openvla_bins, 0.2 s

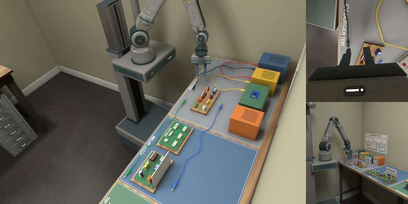R 290 -168 1372, 7 87 48, 96 7 -27, 34. Camera 948, -13 -72 -68

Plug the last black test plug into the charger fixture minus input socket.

107 145 138 131 144 143 80
